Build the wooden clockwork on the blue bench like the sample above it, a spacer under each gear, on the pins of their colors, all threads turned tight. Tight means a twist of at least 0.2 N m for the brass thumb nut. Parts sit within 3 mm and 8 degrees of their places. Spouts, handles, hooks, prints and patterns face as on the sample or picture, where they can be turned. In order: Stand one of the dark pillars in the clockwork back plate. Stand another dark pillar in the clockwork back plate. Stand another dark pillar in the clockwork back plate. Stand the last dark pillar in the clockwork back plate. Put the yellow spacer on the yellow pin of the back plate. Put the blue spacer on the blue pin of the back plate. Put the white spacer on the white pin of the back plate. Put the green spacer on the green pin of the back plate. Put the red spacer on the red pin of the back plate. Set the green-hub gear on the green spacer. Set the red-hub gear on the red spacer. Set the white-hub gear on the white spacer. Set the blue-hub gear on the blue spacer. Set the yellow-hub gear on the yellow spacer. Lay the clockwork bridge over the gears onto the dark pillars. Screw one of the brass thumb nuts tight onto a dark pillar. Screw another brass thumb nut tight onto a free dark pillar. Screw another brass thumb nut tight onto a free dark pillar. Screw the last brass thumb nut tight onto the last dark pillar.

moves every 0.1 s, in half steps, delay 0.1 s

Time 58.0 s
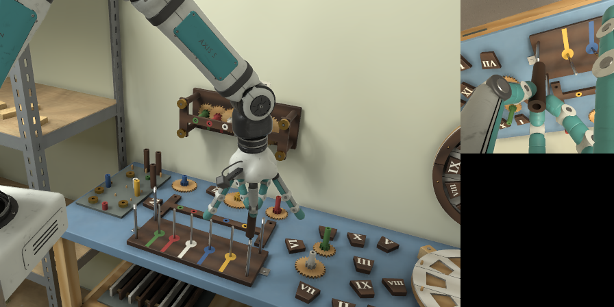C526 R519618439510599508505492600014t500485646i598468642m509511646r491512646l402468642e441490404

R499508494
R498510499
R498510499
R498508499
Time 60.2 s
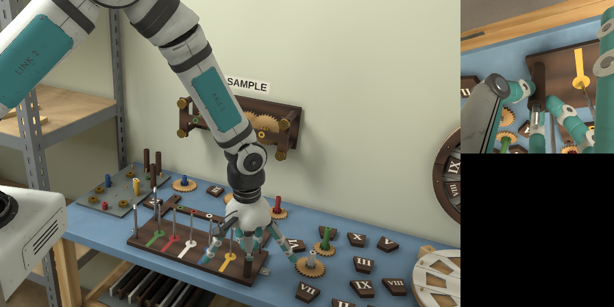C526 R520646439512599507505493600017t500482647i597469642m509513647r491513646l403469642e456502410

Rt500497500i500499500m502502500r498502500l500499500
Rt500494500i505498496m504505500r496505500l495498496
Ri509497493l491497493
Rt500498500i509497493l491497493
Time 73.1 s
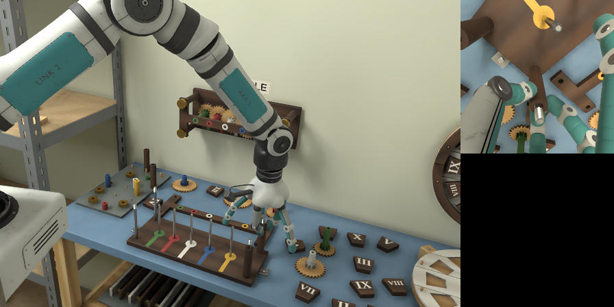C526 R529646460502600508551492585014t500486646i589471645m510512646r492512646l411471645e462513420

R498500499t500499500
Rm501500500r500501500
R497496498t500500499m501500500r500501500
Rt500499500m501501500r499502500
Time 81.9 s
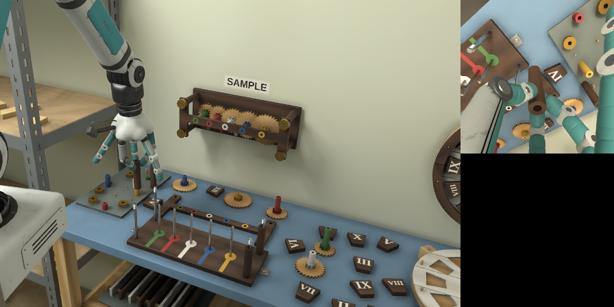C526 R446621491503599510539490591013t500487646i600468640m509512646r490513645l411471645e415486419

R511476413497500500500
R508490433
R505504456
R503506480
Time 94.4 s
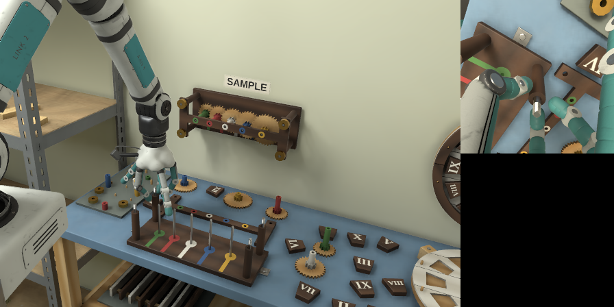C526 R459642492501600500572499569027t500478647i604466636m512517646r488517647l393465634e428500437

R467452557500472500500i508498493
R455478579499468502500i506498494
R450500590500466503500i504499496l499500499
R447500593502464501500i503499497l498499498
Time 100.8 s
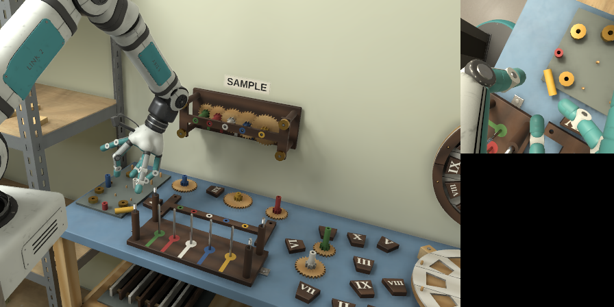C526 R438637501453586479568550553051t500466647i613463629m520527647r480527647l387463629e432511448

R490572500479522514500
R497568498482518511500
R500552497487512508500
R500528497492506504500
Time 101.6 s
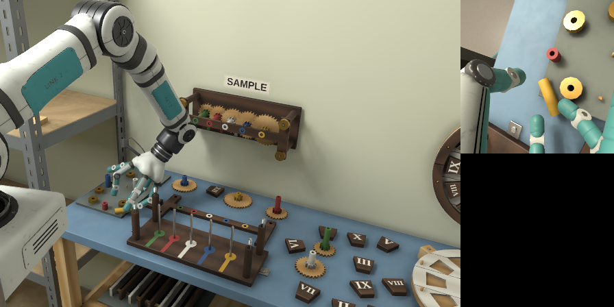C526 R436653501440576473569566531051t500466647i613463629m520527647r480527647l387463629e440531458

R497508498503512500500
R495516496504522498500
R498522496501516498500
R500524497500506500500t500502500m498498500r501498500
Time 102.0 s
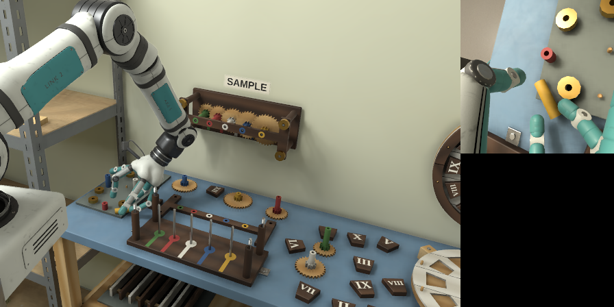C526 R435656501439576480572564525051t500466647i613463629m520527647r480527647l387463629e440530457

R501520498t500505500m496495500r503496500
R504508501t500508500m494492500r505493500
R503504500t500510500m496495500r506492500
R503502500t500505500m496495500r503496500
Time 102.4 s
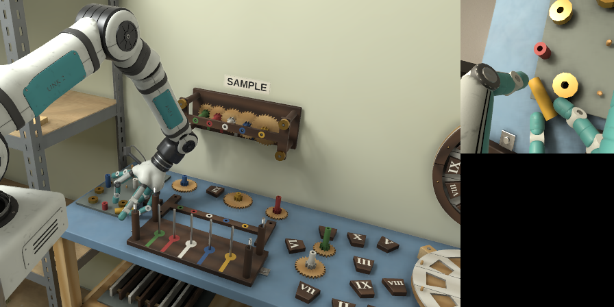C526 R435660502438576480572565524038t500473647i613463629m516521647r484522647l387463629e442533458

Rt500505500r503496500
Rt500501498i498500502m497497498r502498498l501500501
Rt500501499i495501504l503501503
Rt500500499i494502505m498499498l504501504
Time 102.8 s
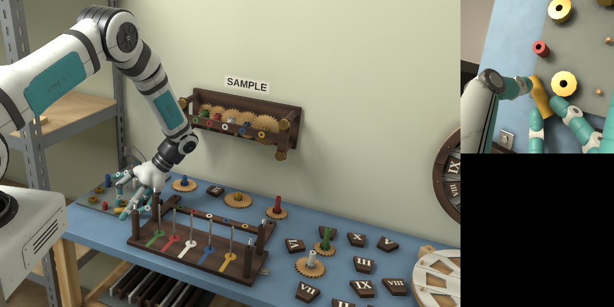C526 R436660502438576480572565524029t500478646i612463630m514517647r485518647l388463630e442534458

Ri494502505l504502504
Ri495502504l503501503
R498488499i496502504
R500478497i496501503l502500501
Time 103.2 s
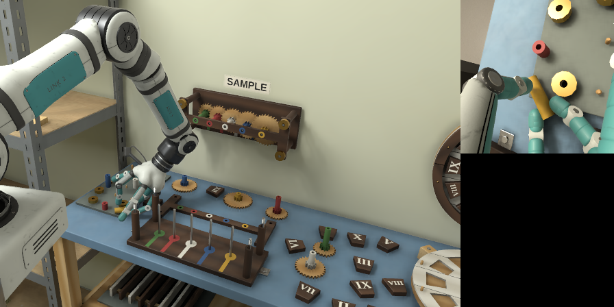C526 R436660502438576480572565524029t500478645i605466635m514517646r485518646l392465634e442534458

R501476498i497501502
R501480498i499500500l502501501
R498486499i499500500l504502503
R498494499
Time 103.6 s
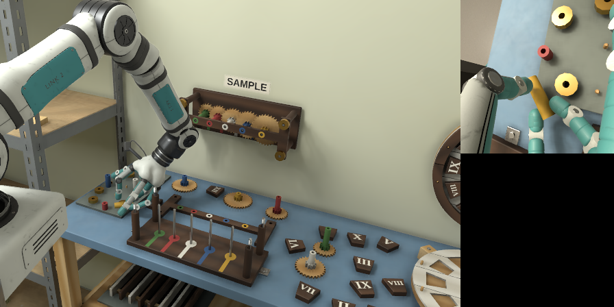C526 R436655502438576480573565524029t500478645i602467638m514517646r485518646l395466635e441530456

Rl503501502
hold
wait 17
R500496497500502497500
R498484499496504492500
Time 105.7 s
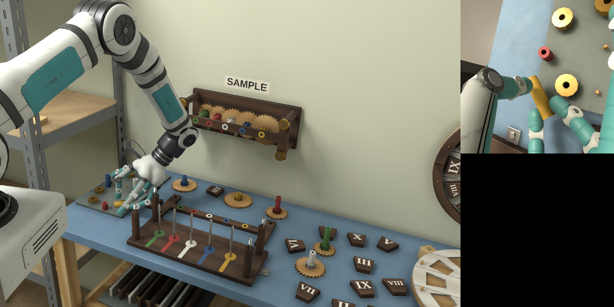C526 R436655502438576480572565524029t500478645i601467638m514517646r485518646l398467638e441530456

R497468498492506487500
R498450499487508480500
R498438499484510475500
R500434497482512471500
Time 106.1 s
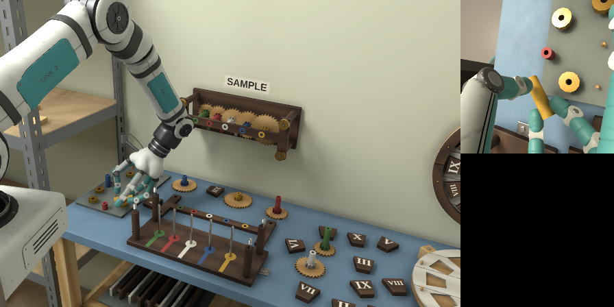C526 R436649502445581478580558517029t500478645i601467638m514517646r485518646l398467638e437523454

R502438494483514470500
R509444492483514470500
R517450488483514470500
R525458484486516469500
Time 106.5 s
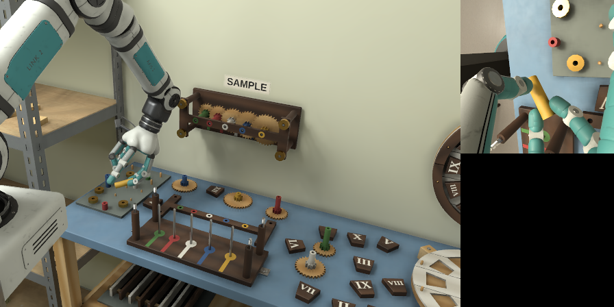C526 R437636501462588472592540501029t500478645i601467638m514517646r485518646l398467638e429512449

R533466477487516468500
R543476470489514469500
R551484466489514469500
R560492460490516467500
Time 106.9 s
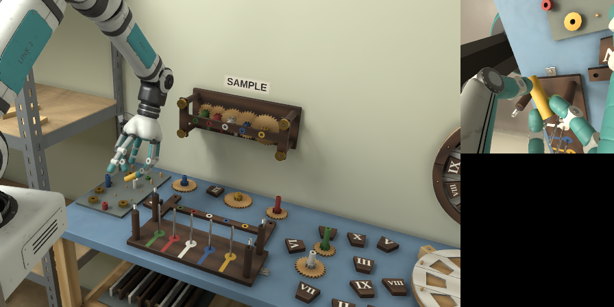C526 R445629496481592467598516487029t500478645i601467638m514517646r485518646l398467638e426505445

R565500457490516467500
R569502455490514467500
R569502455491514466500
R568502454494514465500
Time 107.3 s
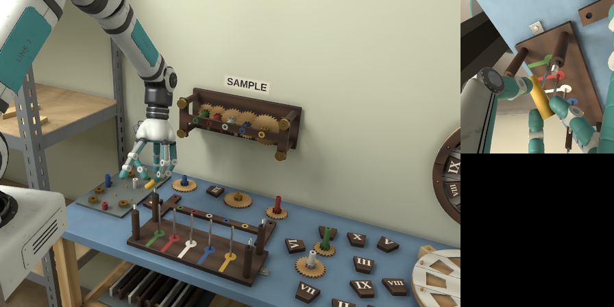C526 R460628487499592461596490474029t500478645i601467638m514517646r485518646l398467638e427503442

R569502455495514466500
R569504455495514466500
R569504455495514464500
R568504454497514465500
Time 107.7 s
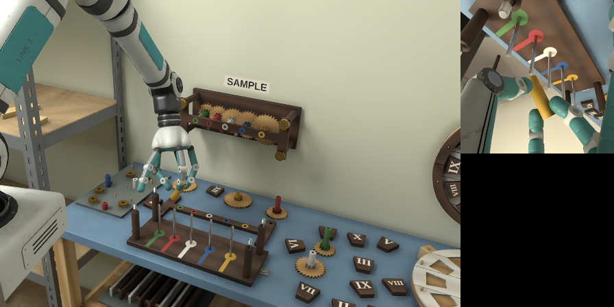C526 R476629477518588456587465465029t500478645i601467638m514517646r485518646l398467638e430503440

R568504454498514466500
R569504455499512464500
R567504455499512464500
R565506457499512464500
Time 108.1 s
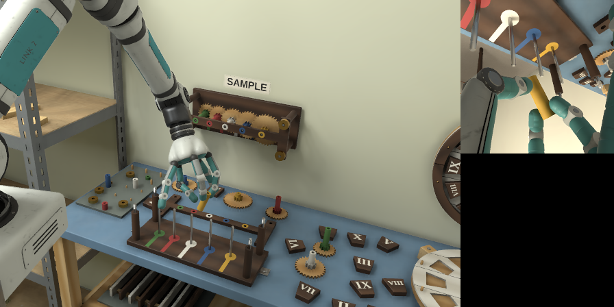C526 R492630467535580452570443457029t500478645i601467638m514517646r485518646l398467638e433504439

R560506460500510467500
R545508467501506476500
R530508477500504483500
R514504488
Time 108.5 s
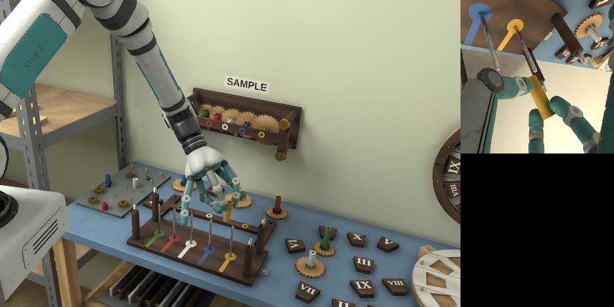C526 R505631459549571449551429451029t500478645i601467638m514517646r485518646l398467638e438507439

R504500495500500497500
hold
hold
hold
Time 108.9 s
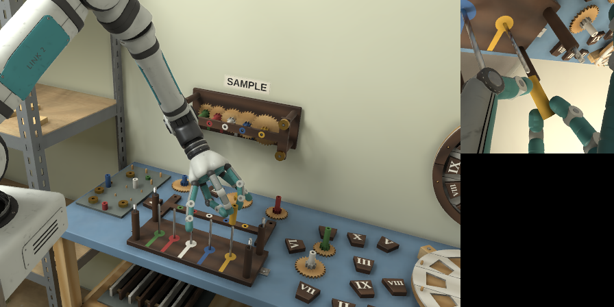C526 R507632458551569448548427451029t500478645i601467638m514517646r485518646l398467638e439508440

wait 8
R498500499
R500504500
R502508501
R502510501
R500510497
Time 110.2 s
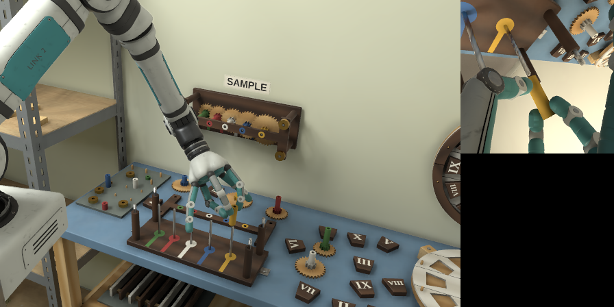C526 R507633458551569448548427451029t500478645i601467638m514517646r485518646l398467638e439508441

R500510497
R500510497
R498508499
hold
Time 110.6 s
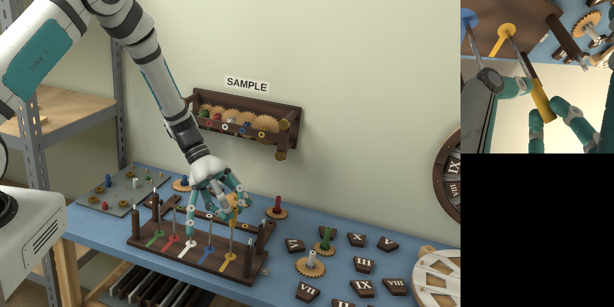C526 R508635458551569448548427451029t500478645i601467638m514517646r485518646l398467638e440510442

hold
hold
hold
hold
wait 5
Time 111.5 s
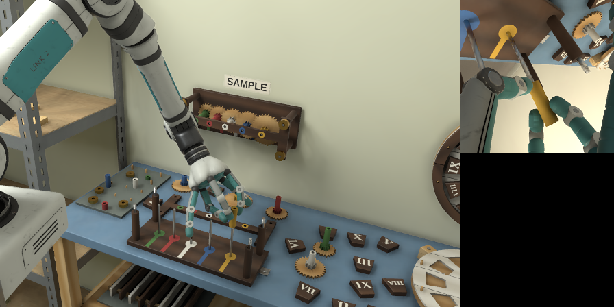C526 R507636458551569448548427451029t500478645i601467638m514517646r485518646l398467638e440510442

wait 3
R500490497
R500484497
R500488497
hold
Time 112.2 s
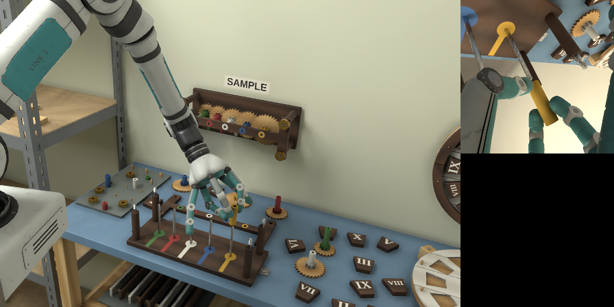C526 R508634458551569449548427451029t500478645i601467638m514517646r485518646l398467638e440509441

hold
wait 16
R498498499492502494500
R500498500483502490500
hold
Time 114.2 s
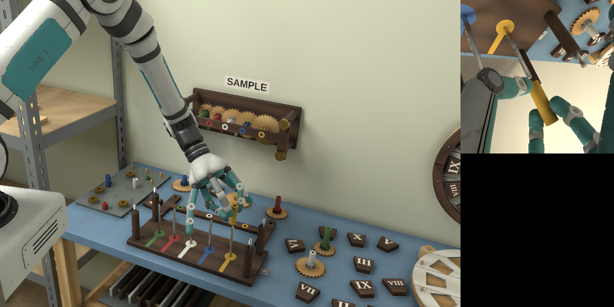C526 R508634458552566447547425453029t500478645i601467638m514517646r485518646l398467638e440510442

R498498499497500498500
hold
hold
hold
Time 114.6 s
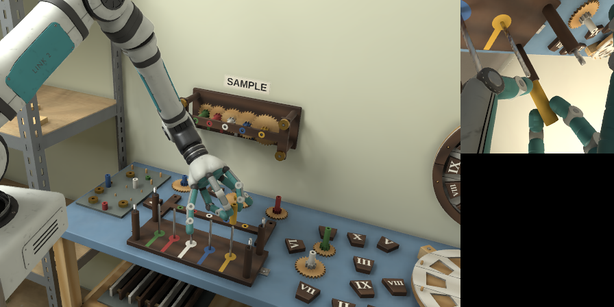C526 R508633458554562443544421457029t500478645i601467638m514517646r485518646l398467638e440512444

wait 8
R501500498
R501504498
R500508497
R500510497
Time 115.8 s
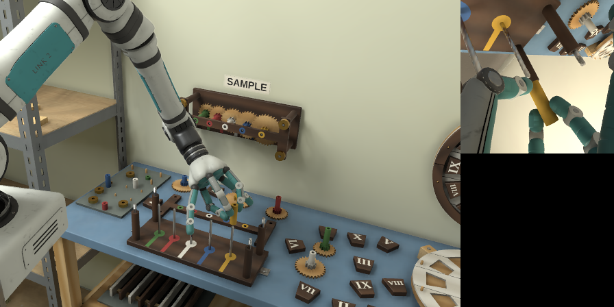C526 R508634458554562443544421457029t500478645i601467638m514517646r485518646l398467638e440513444

R500510497
R498508499
R498508499
R498508499
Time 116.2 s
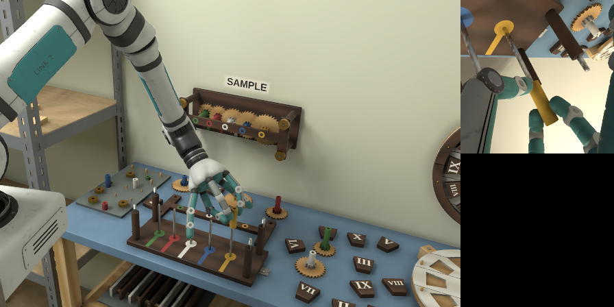C526 R508636458554562443544421457029t500478645i601467638m514517646r485518646l398467638e441514445

R500504497
hold
hold
hold
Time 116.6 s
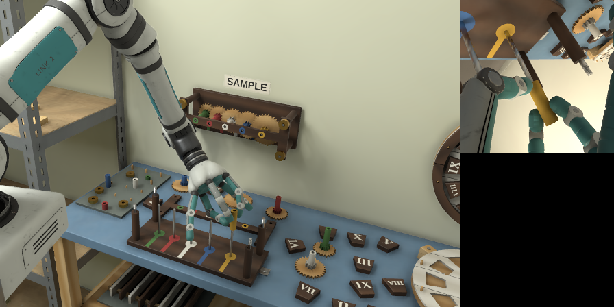C526 R508638458554562443544421457029t500478645i601467638m514517646r485518646l398467638e441515446

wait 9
R498514499
R498528499
R501534498
R501532498
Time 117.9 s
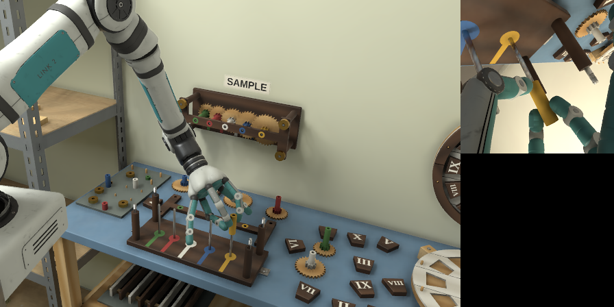C526 R508642458554562443544421457029t500478645i601467638m514517646r485518646l398467638e442518447

R498530499503500502500
R498526499506500505500
R498512499515500514500
R498496499524500521500
